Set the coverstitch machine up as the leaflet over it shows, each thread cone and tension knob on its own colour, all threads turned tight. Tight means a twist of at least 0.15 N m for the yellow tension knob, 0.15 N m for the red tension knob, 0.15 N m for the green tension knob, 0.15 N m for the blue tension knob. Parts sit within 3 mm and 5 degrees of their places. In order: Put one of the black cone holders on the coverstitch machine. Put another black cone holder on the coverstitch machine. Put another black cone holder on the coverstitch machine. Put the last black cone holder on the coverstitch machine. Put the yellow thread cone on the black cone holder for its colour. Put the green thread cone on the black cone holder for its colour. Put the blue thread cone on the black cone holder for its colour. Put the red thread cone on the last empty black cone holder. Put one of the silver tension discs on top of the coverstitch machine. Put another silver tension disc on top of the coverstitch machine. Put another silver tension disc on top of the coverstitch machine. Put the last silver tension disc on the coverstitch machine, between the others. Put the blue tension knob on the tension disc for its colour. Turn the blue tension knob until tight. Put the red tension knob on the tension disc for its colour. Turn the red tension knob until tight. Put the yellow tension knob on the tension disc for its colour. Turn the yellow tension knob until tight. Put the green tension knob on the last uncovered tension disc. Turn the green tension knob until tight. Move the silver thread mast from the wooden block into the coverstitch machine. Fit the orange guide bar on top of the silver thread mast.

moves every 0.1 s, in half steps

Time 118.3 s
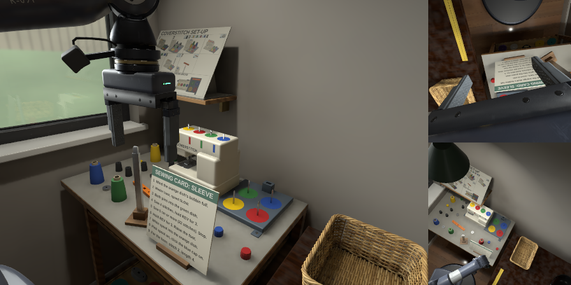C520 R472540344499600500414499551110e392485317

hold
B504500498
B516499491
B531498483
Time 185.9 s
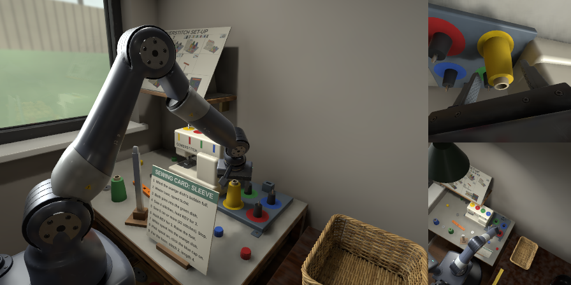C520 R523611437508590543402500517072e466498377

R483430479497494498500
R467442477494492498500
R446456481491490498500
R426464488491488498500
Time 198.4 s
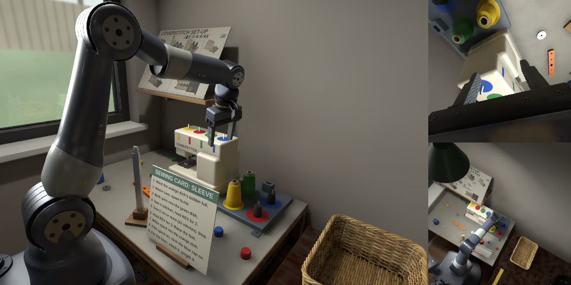C520 R506568443494596525420510441072e449490372

R397492519
R396502524
R396510526500500503500
R398514525499502504500
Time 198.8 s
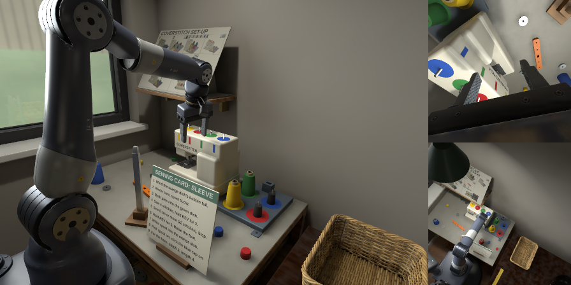C520 R483568448493597525420510441072e438487368

R399518526
R398520528499500504500
R399522526
R401522527499500504500
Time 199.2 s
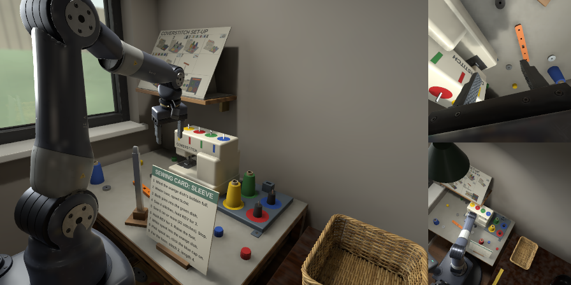C520 R464572453492597524420507441072e433487367

R400524529501500506500
R400526529501500506500
R399526526
R401524527502500504500
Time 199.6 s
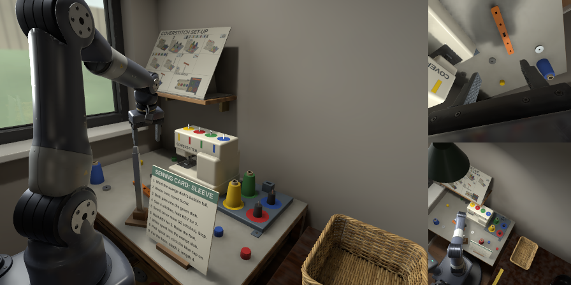C520 R439579460489597523419505441072e430487370

R399524526501500506500
R401526527501500506500
R401528527
R401528527501500506500
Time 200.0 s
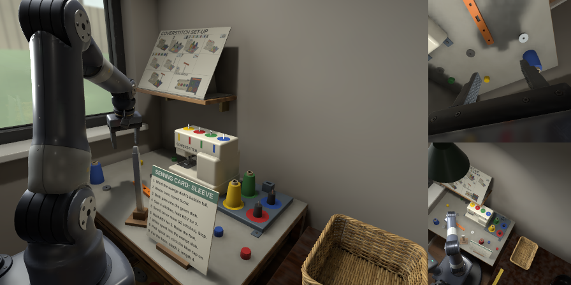C520 R416585466487596524419503442072e425488377

R401528527501502506500
R401530527502502504500
R402536526502500504500
R408542525504500505500
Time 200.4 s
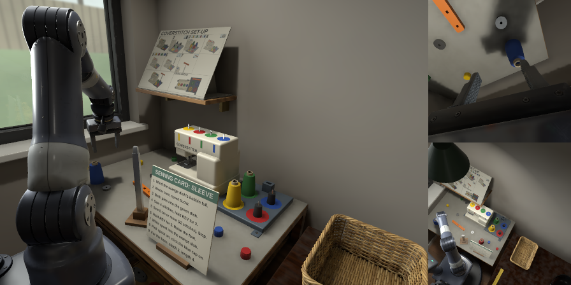C520 R394592472485596524418501442072e418492386

R425546523
R442548516502500504500
R466550512
R484546508
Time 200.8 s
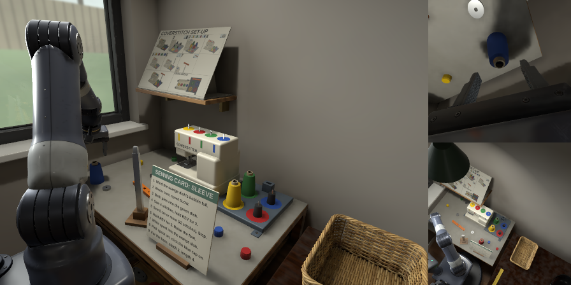C520 R381603476483595525418500443072e412497395

R496526502
R501506498
hold
hold
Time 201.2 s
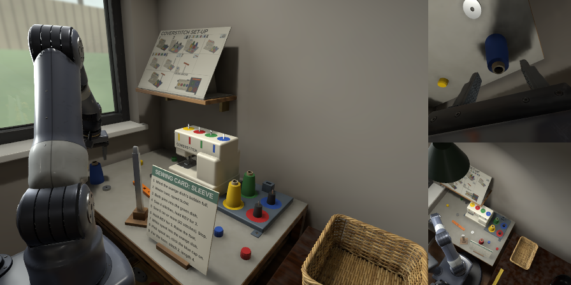C520 R381607476482595525418500443072e411499397

hold
hold
hold
R503498500
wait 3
R499526502
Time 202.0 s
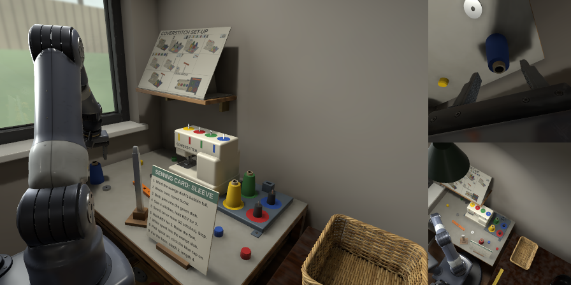C520 R381606477482595525418500443072e411499397

R498552503
R498562503
R498556503
R499540502
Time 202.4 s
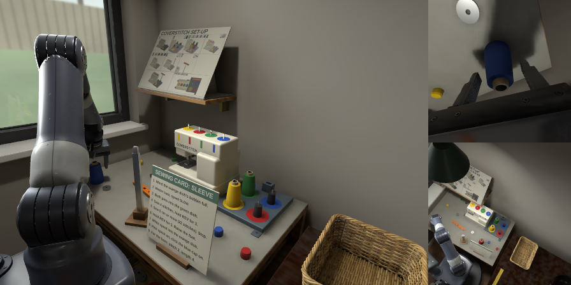C520 R380619478483595525418500443072e409504404

R500518500
R500504500
hold
hold
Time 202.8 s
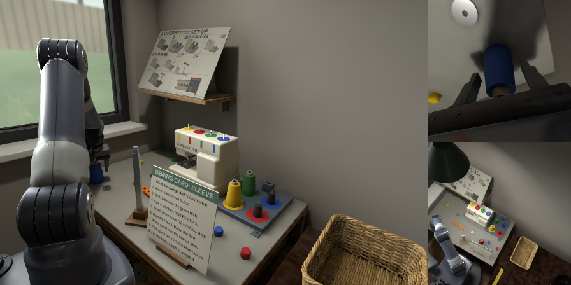C520 R380621478482595525418500443072e409505406

hold
R501498498500500500472
hold
hold
hold
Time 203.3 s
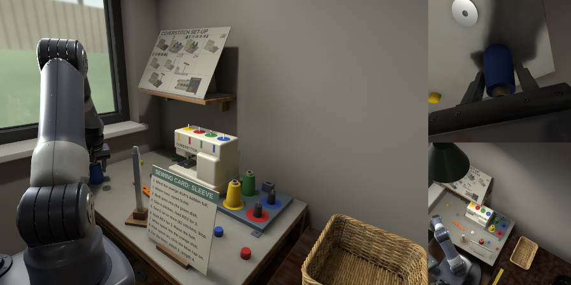C520 R380621478483595525418500443054e409505406

hold
hold
R504486495500500500494
R509460492
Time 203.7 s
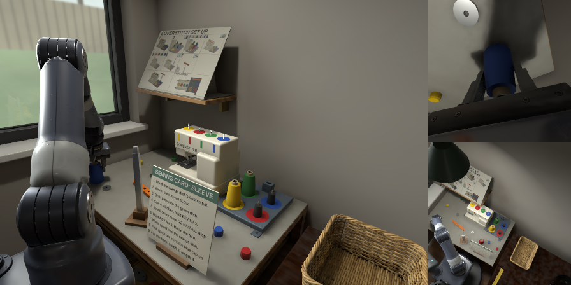C520 R380619478483595525418500443050e409504405

R524440488
R549432482
R570432478497502500500
R582438475496502499500
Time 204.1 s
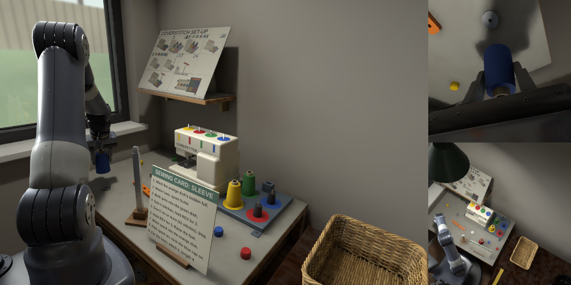C520 R392605474482595524418499443050e415497395

R589444473
R592446472498500499500
R595448472498500499500
R594452474497500498500
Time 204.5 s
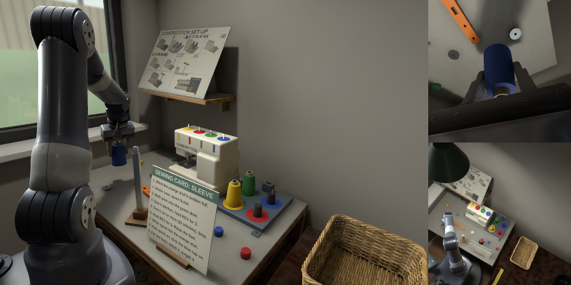C520 R412594468483596523418499443050e424491384

R594454474
R596452473
R596454470
R598454472498502499500
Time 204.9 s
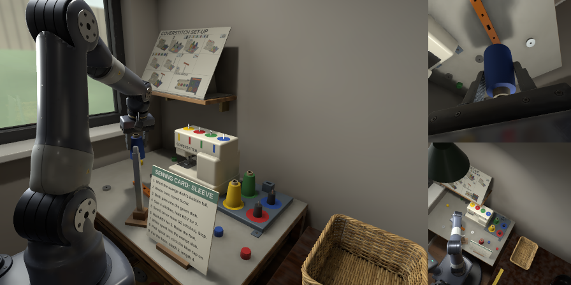C520 R433584463483596522418499443050e429488376

R595454472
R595454472
R598454472
R596456473
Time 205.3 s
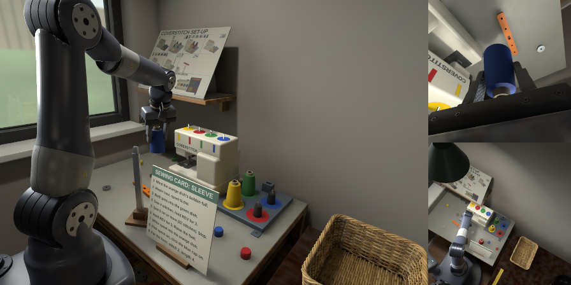C520 R454574457483596522417498444050e433487370

R595458472
R595456472500502500500
R595458472
R598460472501500498500
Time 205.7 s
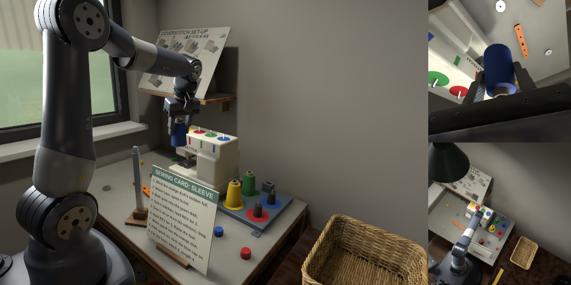C520 R472565452483596523417498444050e437487369

R598462472503500500500
R598466472
R600472476
R602478475
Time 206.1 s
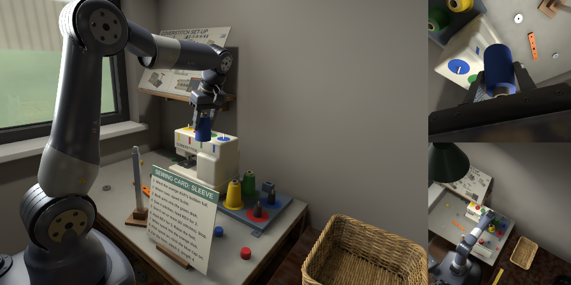C520 R497557445483595524417499444050e445489371

R604488476501500498500
R604500479
R603516484
R598532487
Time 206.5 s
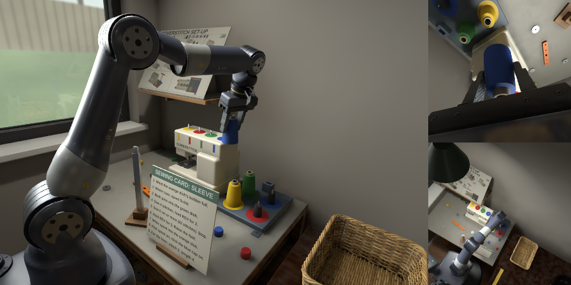C520 R519559441483595525417499444050e459495376

R596546490
R590554494500500500500
R584562496
R581568497501498498500
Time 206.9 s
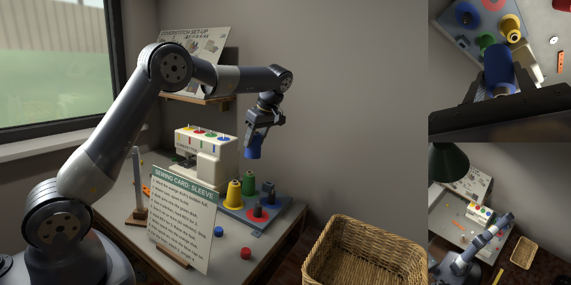C520 R539572440482595524417499444050e475506381

R577572499
R572576498
R564578499
R551576499502500501500
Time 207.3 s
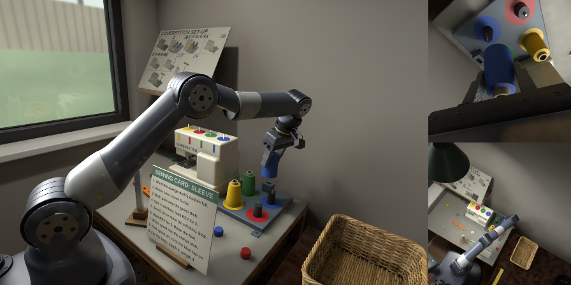C520 R554589440482595525418499443050e489520385

R534568498
R518558499501500498500
R508538499
R501516498
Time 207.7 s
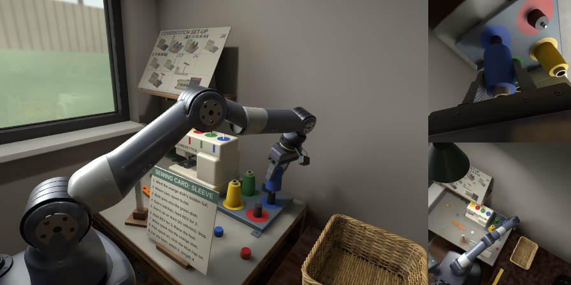C520 R558601440482595525418500443050e495528387

hold
hold
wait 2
R496498499
hold
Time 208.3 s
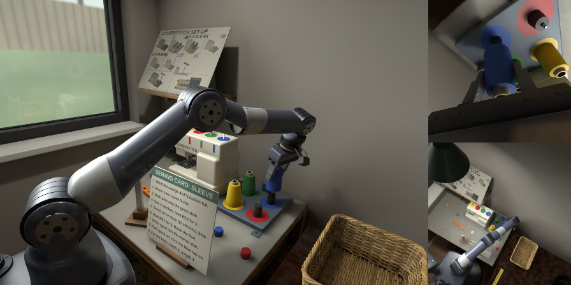C520 R558601440482595525418500443050e494528387

hold
hold
R498508499
R500522500
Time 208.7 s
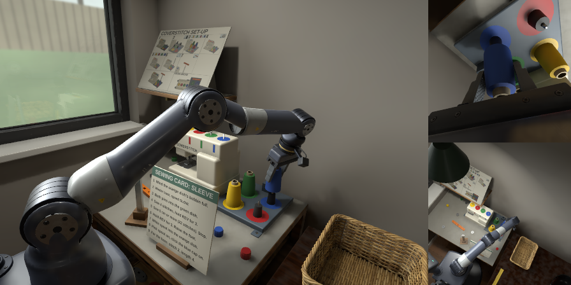C520 R558602440482595525418500443050e494528387

R499530502
R497532500
R498536499
R498538499
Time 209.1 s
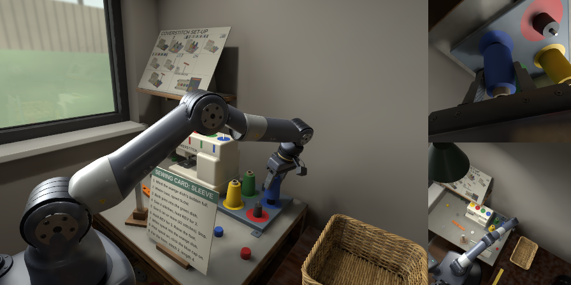C520 R558610440482595525418500443050e496530387

R498534499
R498528499
R498520499
R498512499
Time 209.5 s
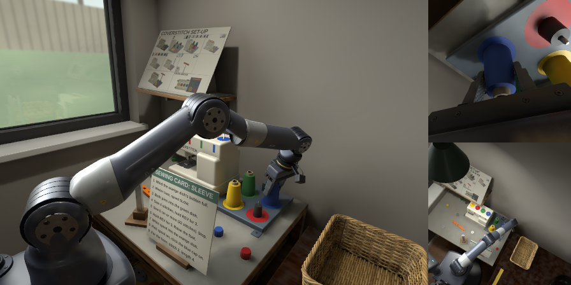C520 R558616440482595525418500443050e497532388

R498504499
hold
hold
R498498499500500500522
hold
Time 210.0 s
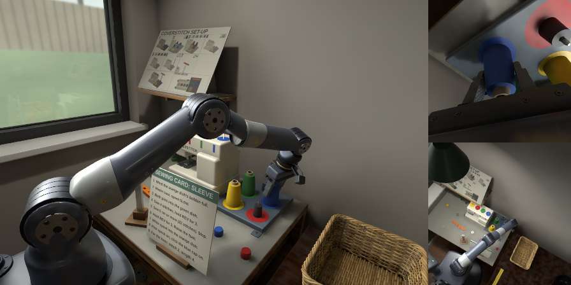C520 R558617440482595525418500443053e497533388

hold
hold
hold
hold
R500486497
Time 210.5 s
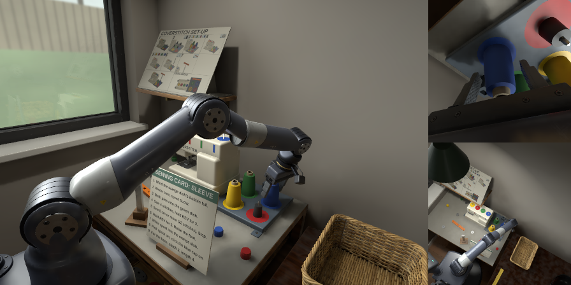C520 R558617440482595525418500443072e497533388

R502460494
R502436494501500498500
R499424492501498498500
R489426489503496500500
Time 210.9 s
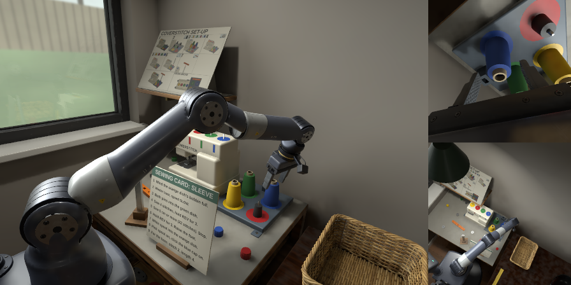C520 R558605439483595526418501443072e495528386

R475442483503492500500
R455460473502490501500
R434472464503486502500
R419480455504484505500
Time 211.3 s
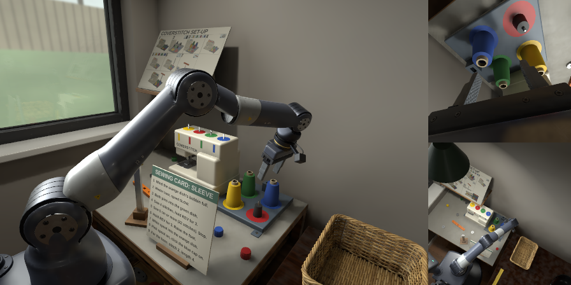C520 R549595434480594527423502437072e487516382

R411488452502484504500
R408494452502486504500
R407496451501486506500
R409498450502486507500
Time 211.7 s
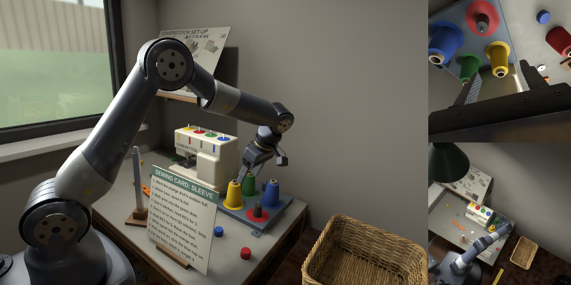C520 R532594425475593526429501429072e475503375

R409500450504486505500
R408502449502486504500
R407504451501484506500
R409510455504486505500
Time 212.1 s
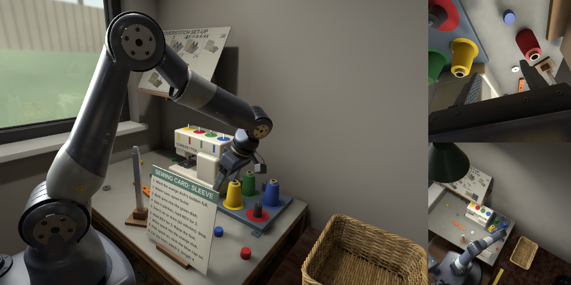C520 R512594414469592525437500422072e463494368

R412516457504486505500
R424522461502488504500
R439532471500492503500
R459540484500494503500
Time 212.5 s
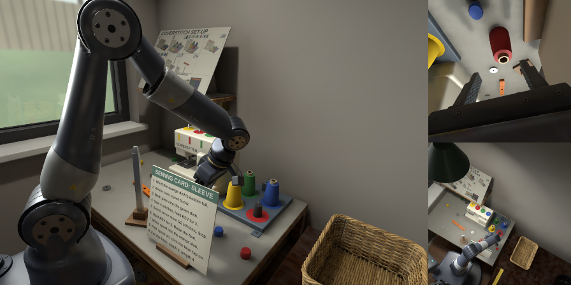C520 R493599405464590524445500417072e455491364

R478544496
R490536500
hold
hold
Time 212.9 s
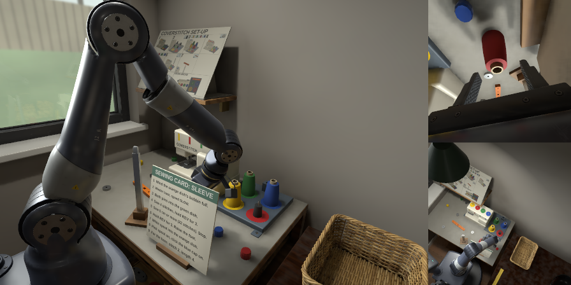C520 R489606404463590523446500416072e458492366

hold
hold
R500500500
R503502500
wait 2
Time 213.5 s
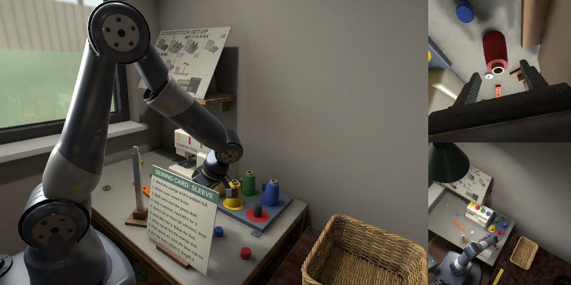C520 R490606404463590523446500416072e458492366

hold
R495524504
R492550507
R493562510
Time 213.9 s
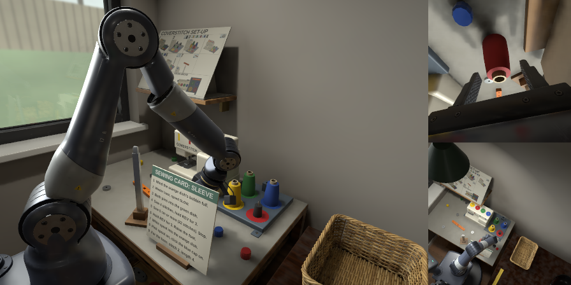C520 R489614405463590523446500416072e461494368

R494556508
R495538504
R497518500
R498506499
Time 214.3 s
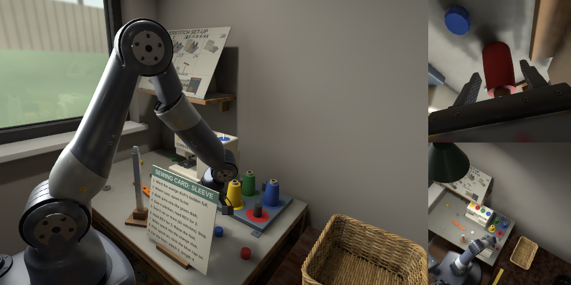C520 R488621406463590523446500416072e467497371

hold
R500500500
hold
R500498500500500500472
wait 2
